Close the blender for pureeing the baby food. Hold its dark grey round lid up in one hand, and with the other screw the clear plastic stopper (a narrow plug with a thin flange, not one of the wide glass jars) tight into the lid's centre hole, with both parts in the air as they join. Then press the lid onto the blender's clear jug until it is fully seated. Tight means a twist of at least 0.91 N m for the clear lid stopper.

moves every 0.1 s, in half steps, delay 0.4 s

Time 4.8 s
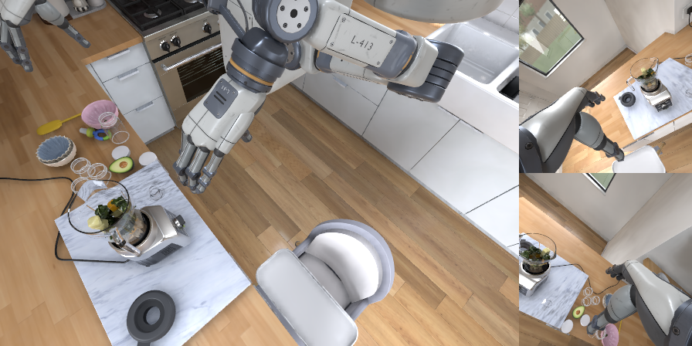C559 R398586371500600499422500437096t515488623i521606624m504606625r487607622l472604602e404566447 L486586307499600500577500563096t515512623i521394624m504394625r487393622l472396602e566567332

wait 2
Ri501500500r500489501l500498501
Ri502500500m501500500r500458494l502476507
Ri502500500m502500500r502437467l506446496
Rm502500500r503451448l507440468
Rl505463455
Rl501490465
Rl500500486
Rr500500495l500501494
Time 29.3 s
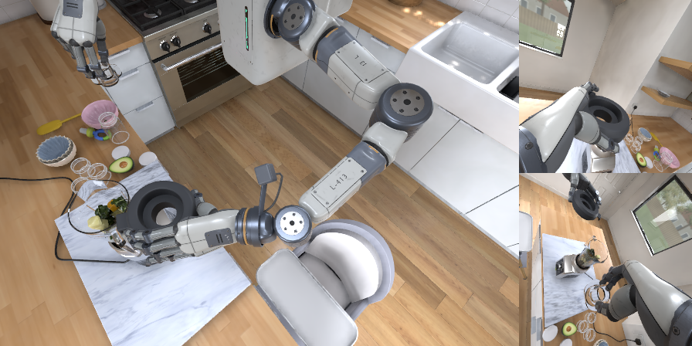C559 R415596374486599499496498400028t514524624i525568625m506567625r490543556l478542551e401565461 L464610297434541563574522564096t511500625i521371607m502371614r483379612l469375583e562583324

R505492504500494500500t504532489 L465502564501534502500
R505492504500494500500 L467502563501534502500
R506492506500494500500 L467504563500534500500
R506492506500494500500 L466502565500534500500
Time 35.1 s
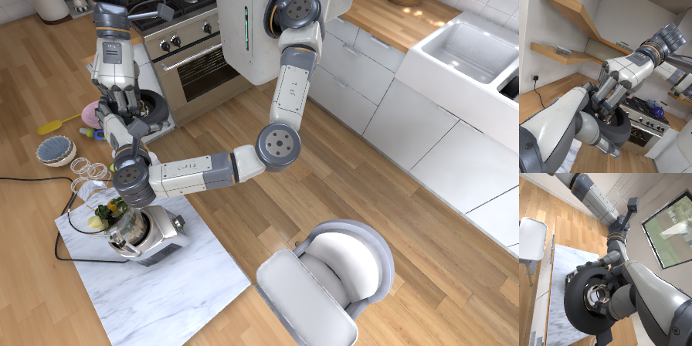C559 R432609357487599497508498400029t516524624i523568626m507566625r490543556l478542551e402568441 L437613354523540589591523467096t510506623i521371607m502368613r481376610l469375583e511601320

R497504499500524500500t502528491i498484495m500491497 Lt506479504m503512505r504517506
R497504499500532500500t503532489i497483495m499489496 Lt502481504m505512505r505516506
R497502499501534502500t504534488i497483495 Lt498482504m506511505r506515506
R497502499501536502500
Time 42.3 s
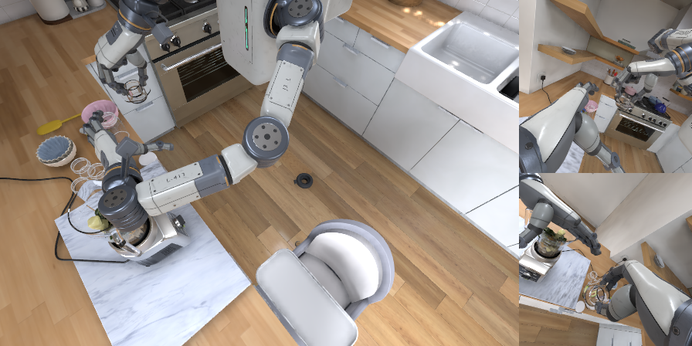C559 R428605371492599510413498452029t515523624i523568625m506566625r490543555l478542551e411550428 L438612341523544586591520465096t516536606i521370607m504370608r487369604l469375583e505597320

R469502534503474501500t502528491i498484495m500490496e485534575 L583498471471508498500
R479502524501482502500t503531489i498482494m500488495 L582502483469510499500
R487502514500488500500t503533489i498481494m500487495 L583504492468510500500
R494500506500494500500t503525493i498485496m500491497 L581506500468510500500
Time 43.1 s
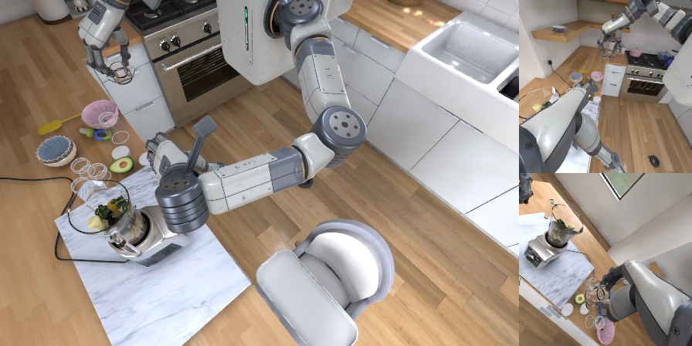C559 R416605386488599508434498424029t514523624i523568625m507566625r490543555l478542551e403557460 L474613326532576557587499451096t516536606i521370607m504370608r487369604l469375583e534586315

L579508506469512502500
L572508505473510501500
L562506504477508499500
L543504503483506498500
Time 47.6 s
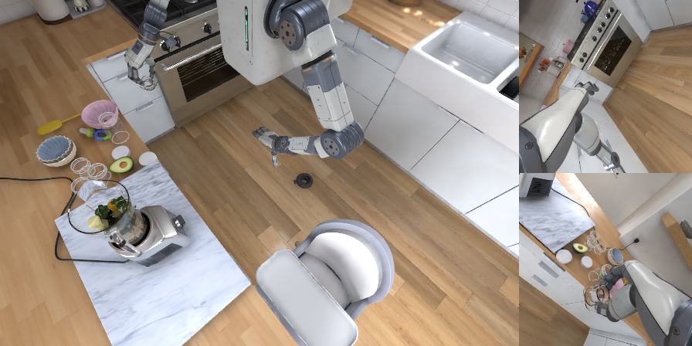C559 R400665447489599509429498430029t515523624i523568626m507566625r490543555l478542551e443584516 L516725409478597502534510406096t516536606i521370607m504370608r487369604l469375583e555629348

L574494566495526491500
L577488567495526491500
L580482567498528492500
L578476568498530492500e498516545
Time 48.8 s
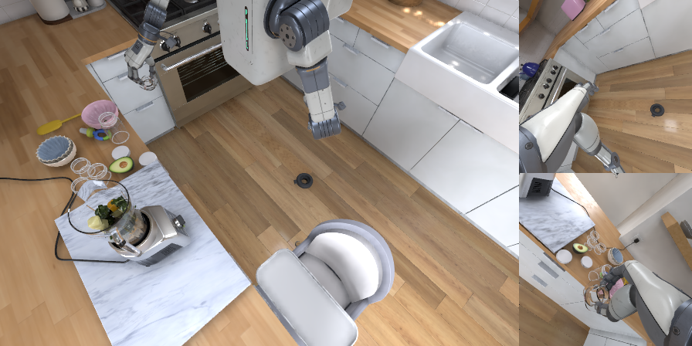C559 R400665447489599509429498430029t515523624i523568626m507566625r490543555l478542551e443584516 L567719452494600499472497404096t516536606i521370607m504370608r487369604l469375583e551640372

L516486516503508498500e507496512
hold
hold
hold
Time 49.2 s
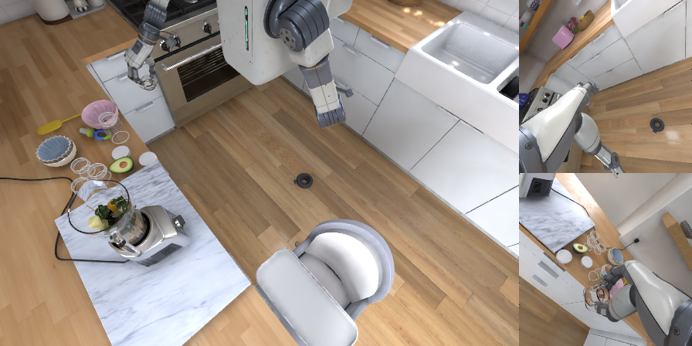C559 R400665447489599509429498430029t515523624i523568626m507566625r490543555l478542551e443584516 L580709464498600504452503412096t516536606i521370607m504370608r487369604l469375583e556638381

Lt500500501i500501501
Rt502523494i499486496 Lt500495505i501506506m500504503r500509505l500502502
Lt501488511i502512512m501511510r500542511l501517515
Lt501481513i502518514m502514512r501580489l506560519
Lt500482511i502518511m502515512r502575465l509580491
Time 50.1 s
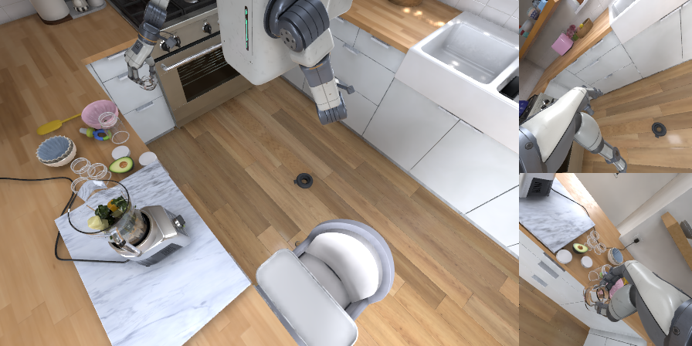C559 R400665447489599509429498430029t514523624i523568626m507566625r490543555l478542551e443584516 L582707466499600506449505414096t516522619i523385620m505381619r486437606l472417605e556638383

Lr500500498
R500502500 Lr500500498l500500499
R500506500e500506500 L500506500r500500498e500506500
R500512500e501514502 L500514500r500500498e500514500
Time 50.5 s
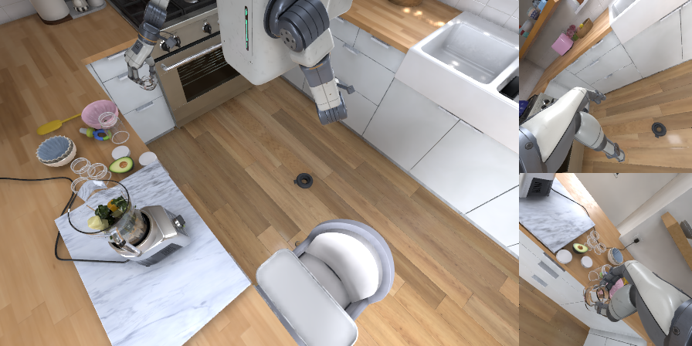C559 R400665447489599509429498430029t514523624i523568626m507566625r490543555l478542551e443584516 L582707466499600506449505414096t516513623i524394624m506394625r490460570l478461562e556638383

R500518500e503520501 L500520500r500500498e500520500
R500524500e500526500 L500524500e500526500
R500532500e500532500 L500530500e500532500
R500538500e500538500 L500536500e500538500
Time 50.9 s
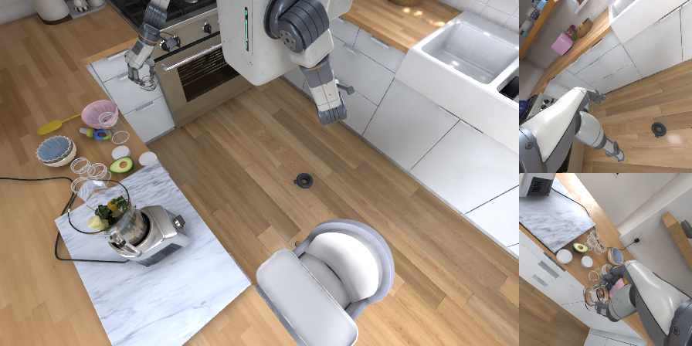C559 R400666447489599509429498430029t514523624i523568626m507566625r490543555l478542551e443584516 L582708466499600506449505414096t515512623i524394624m506394625r490460568l478461560e556638383

R500542500e497540499 L500542500e498540501
R500548500t503524493e500548500 L500550500e498542504
R500550500e503552501 L500550500e499542503
R500544500e503546501 L500544500e501542502
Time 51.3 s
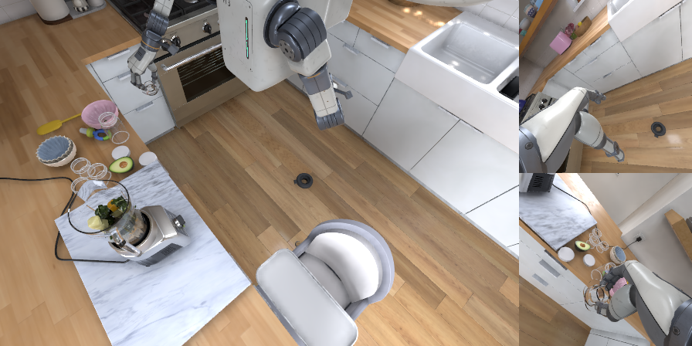C559 R400672447489599509429498430029t514523624i523568626m507566625r490543555l478542551e443590516 L582714466499600506449505414096t515512623i524394624m506394625r490460566l478461560e556644383

R500542500e503544501 L500542500e500542500
R500540500e500542500 L500540500e500540500
R500540500e500540500 L500540500e500540500
R500542500e500540500 L500540500e500540500
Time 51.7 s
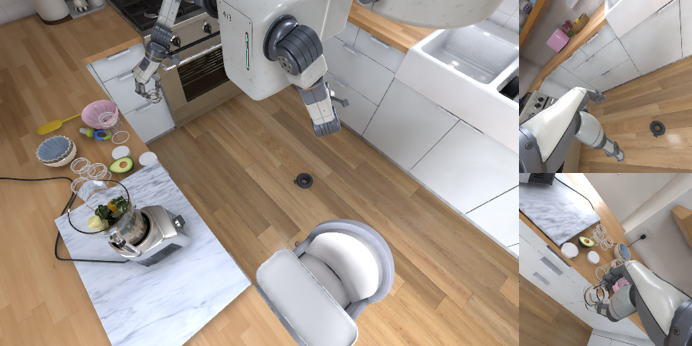C559 R400683447489599509429498430029t515523624i523568626m507566625r490543555l478542551e443600515 L582725466499600506449505414096t515512623i524394624m506394625r490460566l478461560e556653383

R502542499e500544500 L500542500e498542501
R500540500e500538500 L500540500e500542500
R500540500e500540500 L498540501e500542500
R500540500e500538500 L500538500e500540500
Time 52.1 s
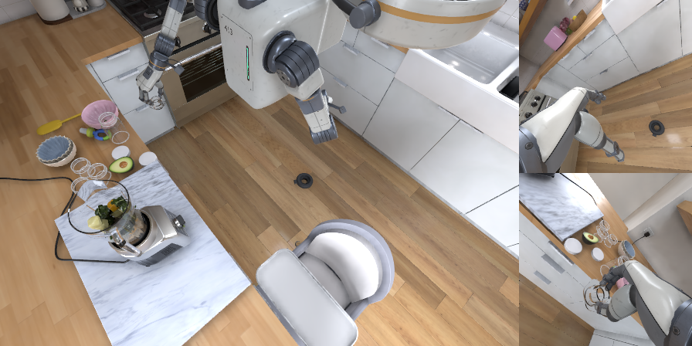C559 R400692447489599509429498430029t515523624i523568626m507566625r490543555l478542551e443609515 L582734466499600506449505414096t515512623i524394624m506394625r490460566l478461560e556662383

R500542500e500542500 L500542500e501540502
R500540500e500540500 L500542500e500540500
R500538500e500538500 L500540500e500540500
R502538499e500538500 L500538500e500540500
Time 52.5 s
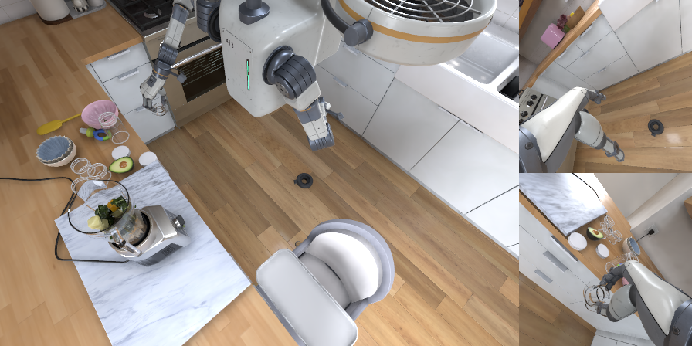C559 R400701447489599509429498430029t515523624i523568626m507566625r490543555l478542551e443618515 L582743466499600506449505414096t515512623i524394624m506394625r490460566l478461560e556671383

R500542500e500544500 L500542500e500540500
R500542500e500542500 L500542500e500542500
R500540500t504524493e498540501 L500540500e500542500
R500542500e500542500 L500542500e500542500
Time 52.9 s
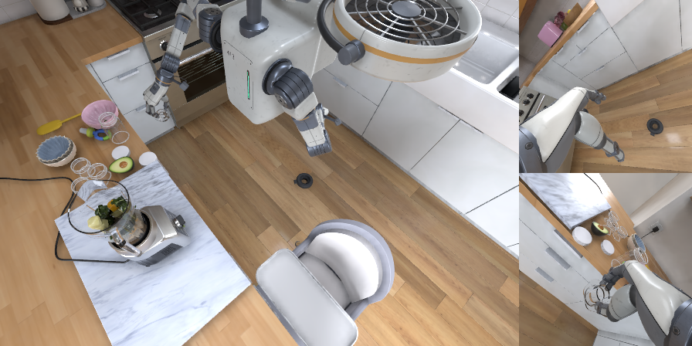C559 R400710447489599509429498430029t515523624i523568626m507566625r490543555l478542551e443627515 L582752466499600506449505414096t515512623i524394624m506394625r490460566l478461560e556680383

R500542500e500542500 L500542500e500542500
R500544500e500544500 L500542500e500542500
R500542500e500542500 L501540502e500542500
R500542500e500542500 L500542500e500542500
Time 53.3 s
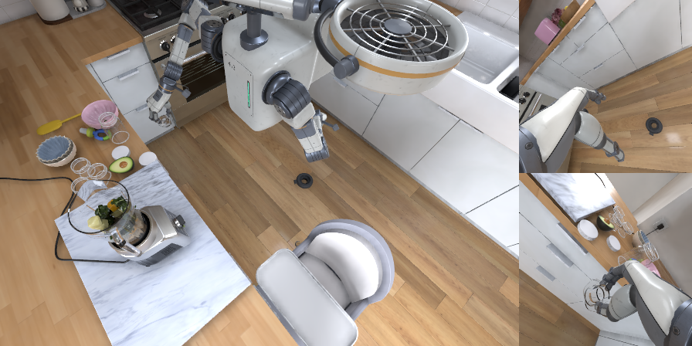C559 R400719447489599509429498430029t515523624i523568626m507566625r490543555l478542551e443636515 L582761466499600506449505414096t515512623i524394624m506394625r490460566l478461560e556689383

R502544499e500544500 L500544500e500542500
R500542500e500544500 L500544500e500542500
R500542500e500542500 L500542500e500542500
R500542500e500542500 L500542500e500542500
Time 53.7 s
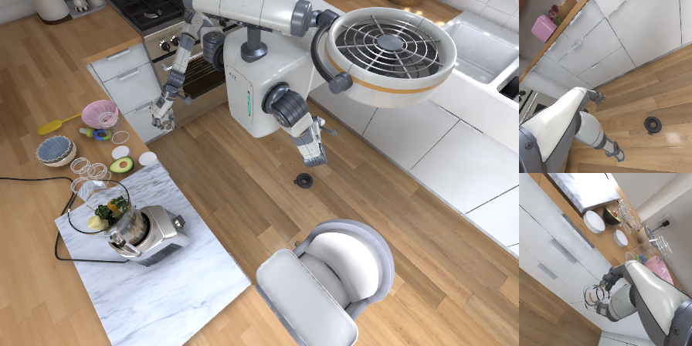C559 R400728447489599509428498430029t515523624i523568626m507566625r490543555l478542551e443646515 L582770466499600506449505414096t515512623i524394624m506394625r490460566l478461560e556699383

R500542500e500540500 L500542500e500542500
R500540500e497538499 L500540500e500542500
R500542500e500540500 L500540500e500542500
R500542500e500542500 L500542500e500542500
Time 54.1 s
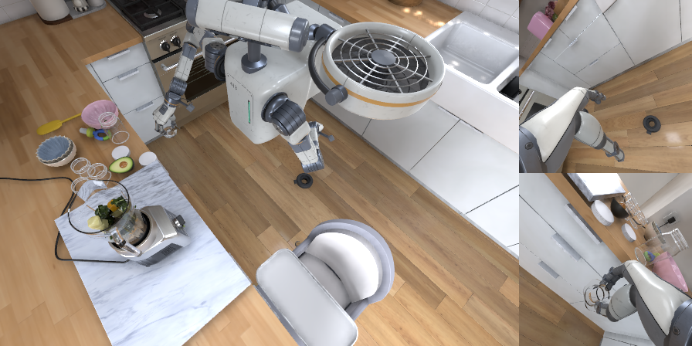C559 R400738447489599509429498430029t515523624i523568626m507566625r490543555l478542551e443656515 L582780466499600506449505414096t515512623i524394624m506394625r490460566l478461560e556708383

R500542500e500544500 L500544500e500542500
R500542500e500542500 L500542500e500542500
R500542500e500542500 L500542500e500542500
R500542500e500542500 L500542500e500542500
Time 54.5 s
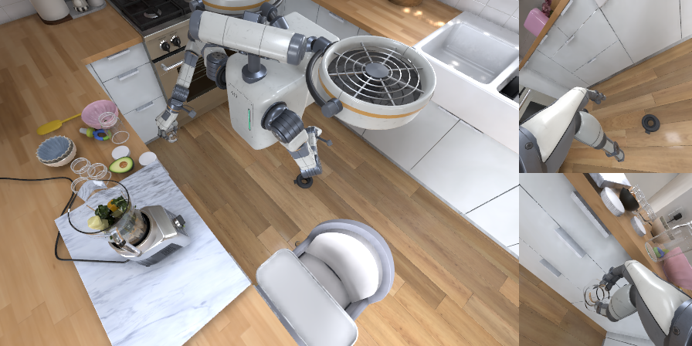C559 R400747447489599509429498430029t515523624i523568626m507566625r490543555l478542551e443664515 L582789466499600506449505414096t515512623i524394624m506394625r490460566l478461560e556717383

R500540500e498538501 L500540500e500542500
R500534500e496530500 L500534500e501540497
R500528500e498530501 L500530500e502540496
R500522500e501524502 L500522500e502528496
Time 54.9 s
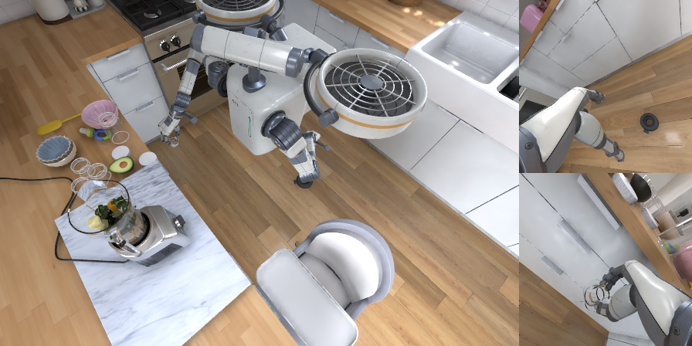C559 R400756447489599509429498430029t515523624i523568626m507566625r490543555l478542551e443674515 L582799466499600506449505414096t515512623i524394624m506394625r490460566l478461560e556727383

R500516500e500516500 L502514499e502516499
Re500508500 L502508499e500506500
R500504500
hold
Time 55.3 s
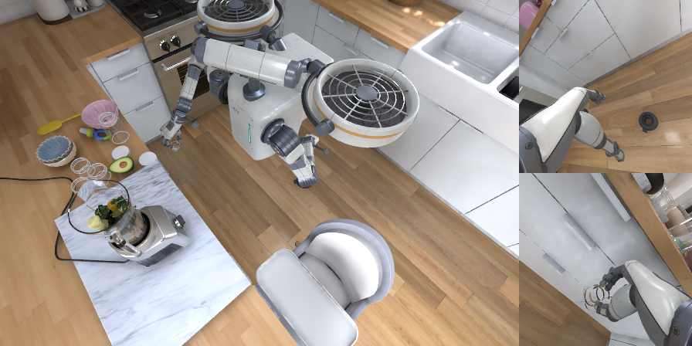C559 R400763448489599509429498430029t515523624i523568626m507566625r490543555l478542551e443681516 L582806466499600506449505414096t515512623i524394624m506394625r490460566l478461560e556736383

hold
hold
R500502500 L498502501
R500506500 L498506501
R500512500e500512500 L500512500e500512500
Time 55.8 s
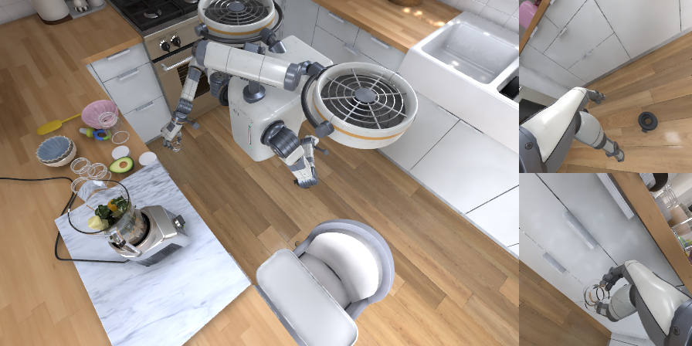C559 R400765447489599509429498430029t515523624i523568626m507566625r490543555l478542551e443684516 L582807466499600506449505414096t515512623i524394624m506394625r490460566l478461560e557738383

R500520500e501520502 L500520500e502522499
R500526500e503528501 L500526500e501528497
R500530500e501532502 L500530500e500532500
R500536500e500536500 L500536500e500538500
R502542499e500540500 L500544500e500542500
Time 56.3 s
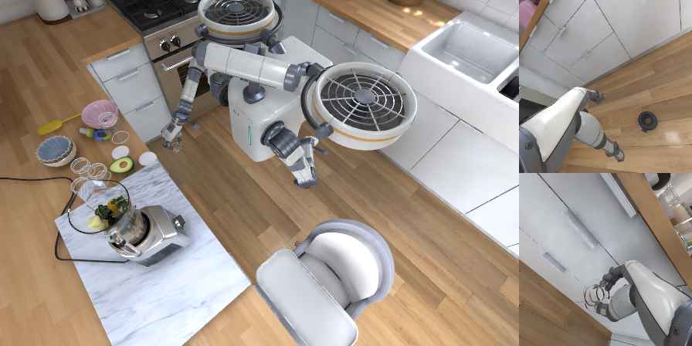C559 R400767447489599509429498430029t515523624i523568626m507566625r490543555l478542551e443685516 L582809466499600506449505414096t515512623i524394624m506394625r490460566l478461560e556739383

R502548499t502524493i498485495m499493498e497546499 L500548500e499544503
R500554500e502554499 L500552500e498544504
R498550501e504552500 L500548500e498542504
R500542500e503542501 L500542500e498540501
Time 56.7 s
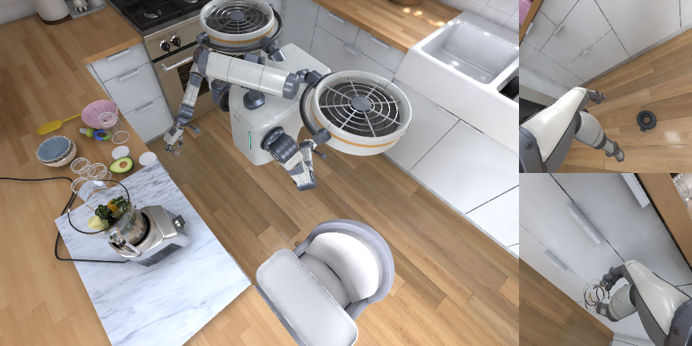C559 R400774447489599509428498430029t515523624i523568626m507566625r490543555l478542551e443692516 L582816466499600506449505414096t515512623i524394624m506394625r490460566l478461560e556746383

R502538499e500536500 L500538500e500540500
R500542500e500542500 L500542500e500542500
R500544500e500544500 L500544500e500542500
R500542500e500542500 L500544500e500542500
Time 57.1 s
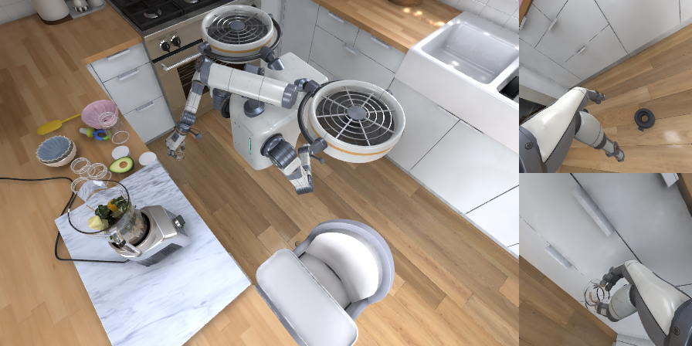C559 R400785447489599509429498430029t515523624i523568625m506567625r490543555l478542551e443703515 L582827466499600506449505414096t515512623i524394624m506394625r490460566l478461560e556756383

R500542500e500542500 L500542500e500542500
R500542500e500540500 L500540500e500542500
R500542500e500542500 L500542500e500542500
R500540500e500540500 L500540500e500540500
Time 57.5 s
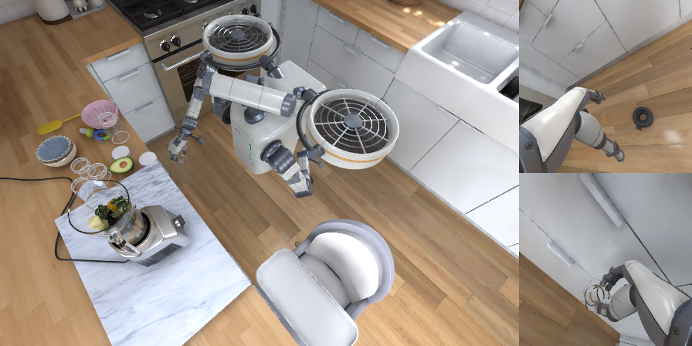C559 R400794447489599509429498430029t515523624i523568625m506567625r490543555l478542551e443712515 L582837466499600506449505414096t515512623i524394624m506394625r490460566l478461560e556765383

R500540500e500538500 L500540500e500540500
R500542500e500542500 L500542500e500540500
R500542500e500542500 L500542500e500542500
R500542500e502542499 L500542500e498542501
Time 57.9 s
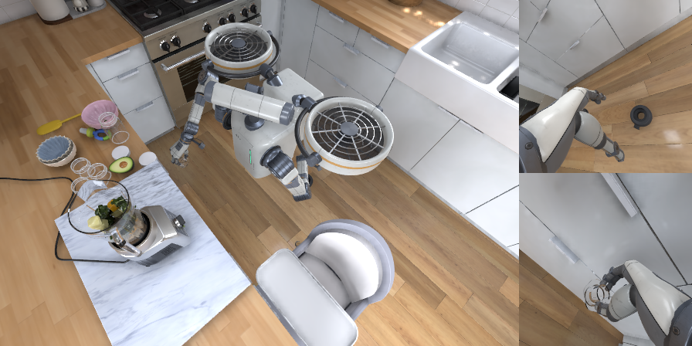C559 R400804447489599509429498430029t515523624i523568625m506567625r490543555l478542551e443721515 L582846466499600506449505414096t515512623i524394624m506394625r490460566l478461560e556774383

R502542499e500542500 L500542500e500542500
R500540500e500540500 L500542500e500542500
R500538500e498538501 L500538500e500540500
R500538500e500538500 L500538500e500538500
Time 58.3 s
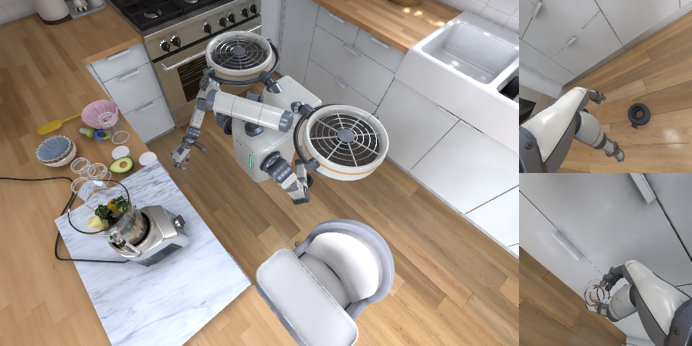C559 R400813447489599509429498430029t515523624i523568625m506567625r490543555l478542551e443730515 L582855466499600506449505414096t515512623i524394624m506394625r490460566l478461560e556783383

R500540500e500538500 L500540500e500540500
R500542500e500542500 L500542500e500540500
R500540500e500540500 L500540500e500540500
R500542500e500542500 L500542500e500540500
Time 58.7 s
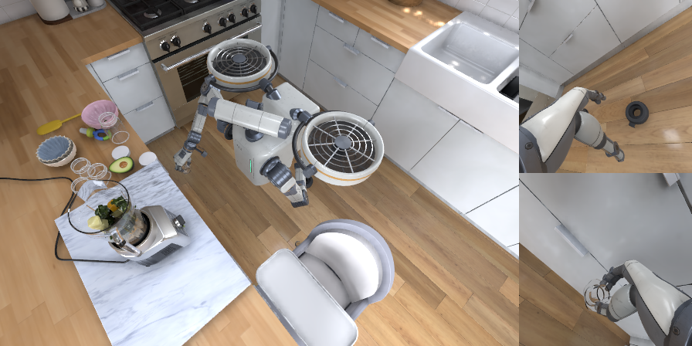C559 R400822447489599509429498430029t515523624i523568625m506567625r490543555l478542551e443739515 L582864466499600506449505414096t515512623i524394624m506394625r490460566l478461560e556792383

R500540500e500538500 L500538500e500540500
R500540500e500540500 L500540500e500540500
R500542500e500542500 L500542500e500542500
R500540500e500540500 L500540500e500542500
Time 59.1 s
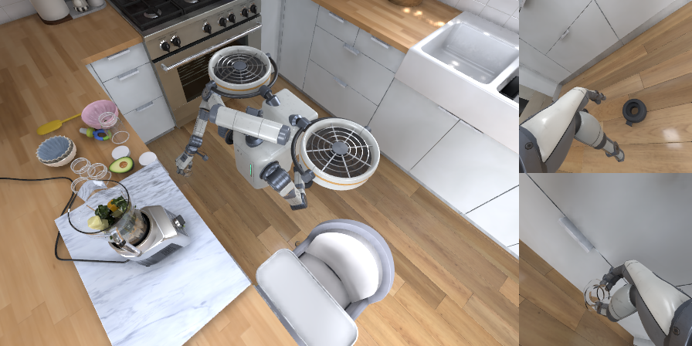C559 R400831447489599509429498430029t515523624i523568625m506567625r490543555l478542551e443748515 L582873466499600506449505414096t515512623i524394624m506394625r490460566l478461560e556801383

R500542500e500542500 L500542500e500542500
R500540500e500540500 L500542500e500540500
R500540500e500540500 L500542500e500540500
R500540500e500540500 L500540500e500540500
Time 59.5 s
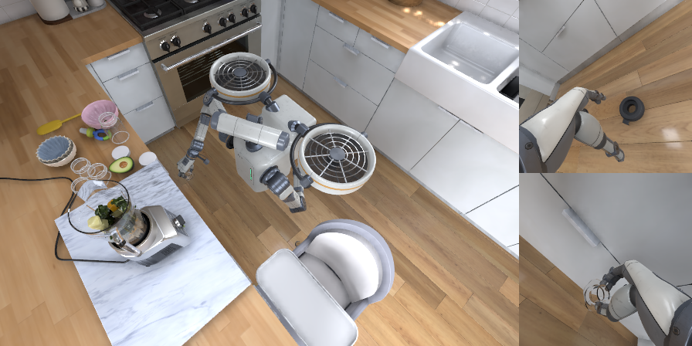C559 R400840447489599509429498430029t515523624i523568625m506567625r490543555l478542551e443757515 L582882466499600506449505414096t515512623i524394624m506394625r490460566l478461560e556810383

R500538500e500538500 L500538500e500540500
R500542500e500540500 L500540500e500540500
R500542500e500542500 L500542500e500542500
R500540500e497538499 L500540500e500542500
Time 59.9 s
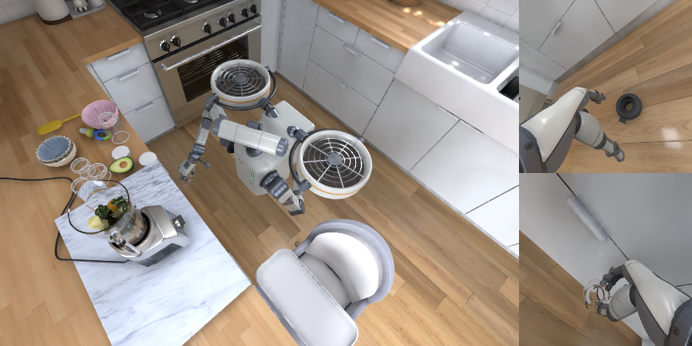C559 R400849447489599509429498430029t515523624i523568625m506567625r490543555l478542551e443767515 L582891466499600506449505414096t515512623i524394624m506394625r490460566l478461560e556819383

R502536499e496532500 L500536500e501542497
R499530498e500532500 L500530500e502540496
R500524500e503526501 L502524499e502530496
R500518500e501518502 L502518499e502520499
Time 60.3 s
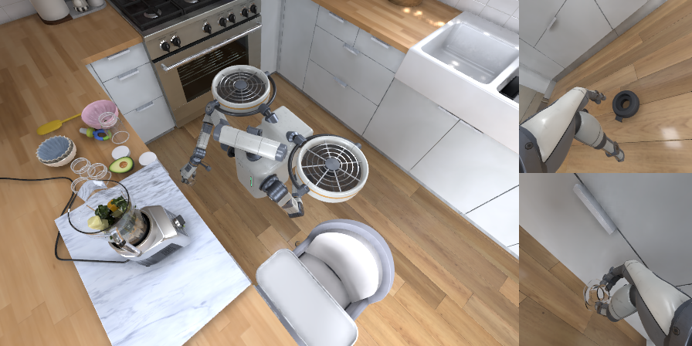C559 R400859447489599509429498430029t515523624i523568625m506567625r490543555l478542551e443777515 L582901466499600506449505414096t515512623i524394624m506394625r490460566l478461560e556831383

R500512500e500510500 L500512500e500510500
hold
hold
L500502500
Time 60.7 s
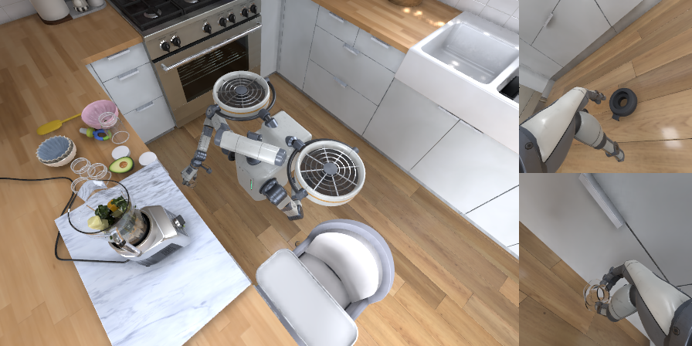C559 R400864447489599509429498430029t515523624i523568625m506567625r490543555l478542551e443782516 L582906466499600506449505414096t515512623i524394624m506394625r490460566l478461560e556837383

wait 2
R500502500 L500502500
R500510500e500508500 L500510500e500510500
R500522500e501522502 L500522500e500524500
R500536500e503536501 L500536500e500536500
R500546500e500544500 L500546500e499542503
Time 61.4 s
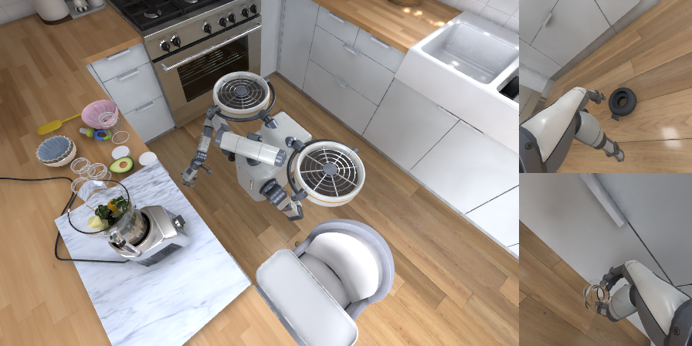C559 R400865447489599509429498430029t515523624i523568625m506567625r490543555l478542551e443784516 L582907466499600506449505414096t515512623i524394624m506394625r490460566l478461560e556838383

R500554500e503554501 L500554500e498544504
R500550500e504552500 L500550500e498542504
R500542500e503544501 L500542500e498540501
R500538500e500536500 L500538500e500540500
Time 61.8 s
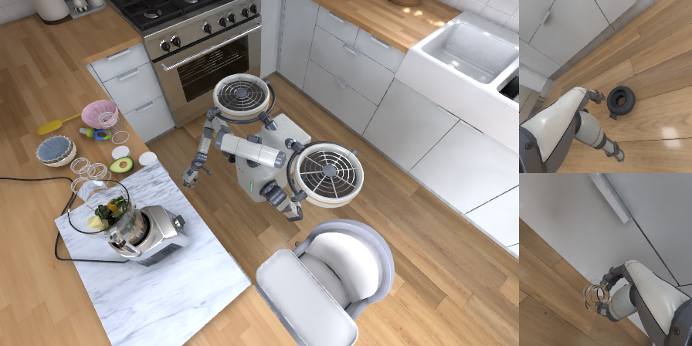C559 R400869447489599509429498430029t515523624i523568625m506567625r490543555l478542551e443788516 L582912466499600506449505414096t515512623i524394624m506394625r490460566l478461560e556842383

R500538500e500536500 L500538500e500540500
R502540499e500540500 L500540500e500540500
R502540499e500540500 L500540500e500542500
R500534500e497530499 L500534500e501540497
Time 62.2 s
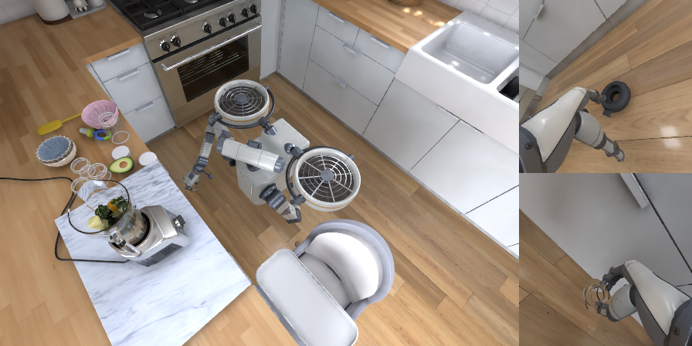C559 R400880447489599509429498430029t515523624i523568625m506567625r490543555l478542551e443799515 L582923466499600506449505414096t515512623i524394624m506394625r490460566l478461560e556852383

R500524500e498524501 L500524500e504534495
R500510500
hold
hold
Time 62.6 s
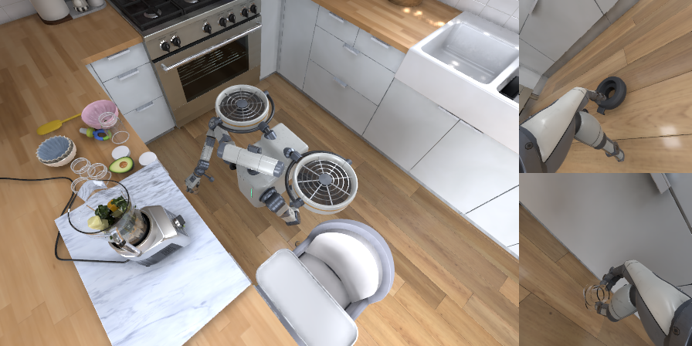C559 R400889447489599509429498430029t515523624i523568625m506567625r490543555l478542551e443808515 L582931466499600506449505414096t515512623i524394624m506394625r490460566l478461560e556861383

hold
hold
L502504503
L506506510
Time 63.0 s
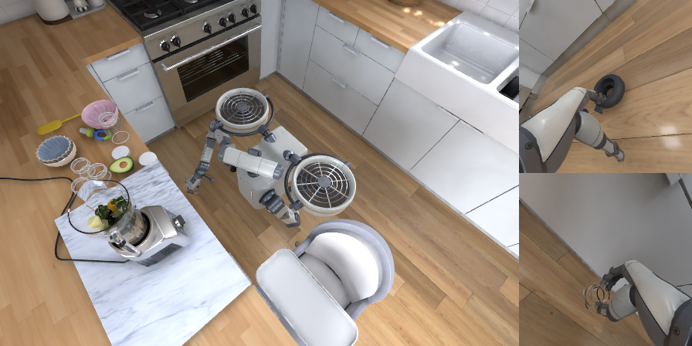C559 R400892447489599509429498430029t515523624i523568625m506567625r490543555l478542551e443811516 L582934466499600506449505414096t515512623i524394624m506394625r490460566l478461560e557865383

L511510519
L516516528
L521520532
Rt504523493m500492497 L521520536
L519520533e511484551
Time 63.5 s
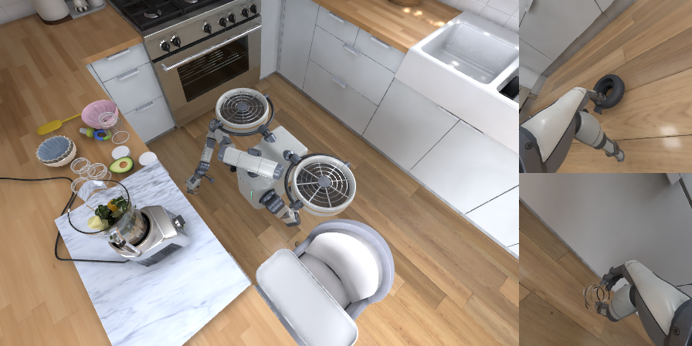C559 R400892447489599509429498430029t515523624i523568625m506567625r490543555l478542551e443811516 L583935467499600506449505414096t515512623i524394624m506394625r490460566l478461560e557865384

L516520523
L510522513
L503522505
L501520502
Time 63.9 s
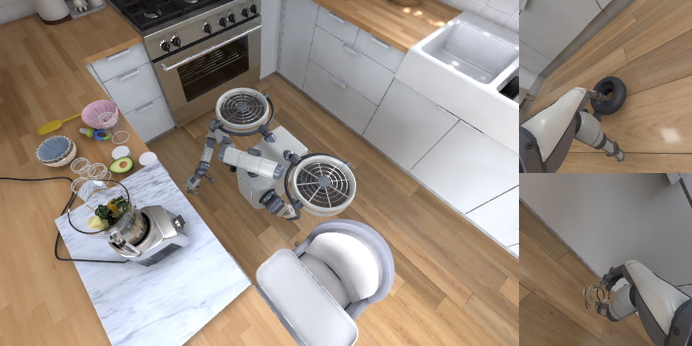C559 R400892447489599509429498430029t515523624i523568625m506567625r490543555l478542551e443811516 L587939474499600506449504414096t515512623i524394624m506394625r490460566l478461560e557863394

L500518500
L500516500
L500514500
L502510499
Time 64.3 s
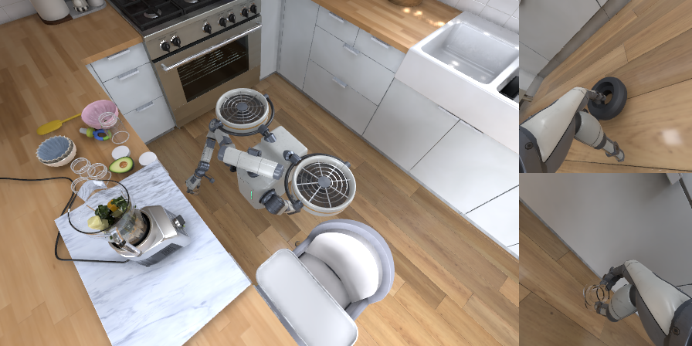C559 R400892447489599509429498430029t516523624i523568625m507566625r490543555l478542551e443811516 L589944478499600506449505414096t515512623i524394624m506394625r490460566l478461560e557861402

Rt502523494 L501508502
hold
hold
hold
